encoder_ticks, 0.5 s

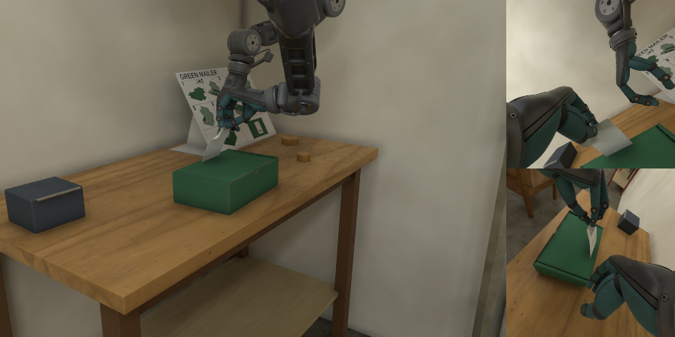R joints -17 47 -61 123 7 -58 -7, 91 -125 151, -9 -34 -94, 23 91 -35, 30, tips 15 24 125, 21 69 125, 4 69 125, -12 69 122. L joints -53 11 -50 84 48 72 -51, 41 31 186, 63 3 -78, -78 -3 -63, 0, tips 15 -40 124, 22 -51 126, 5 -53 124, -13 -47 121. Torso joints 737. Base. Camera -548 1004 419, 45 -84 -30, -88 -47 1
1850,2578,1351,3451,2123,1386,1969,30,15,24,125,21,69,125,4,69,125,-12,69,122,1448,2174,1476,3007,2591,2862,1466,0,15,-40,124,22,-51,126,5,-53,124,-13,-47,121,737,0,0,2048

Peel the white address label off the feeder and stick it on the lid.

1854,2581,1346,3447,2133,1415,1953,30,15,24,125,21,69,126,4,69,125,-13,69,122,1523,2158,1399,2909,2667,2926,1461,0,17,-49,121,21,-44,123,4,-50,123,-13,-47,121,736,0,0,2048
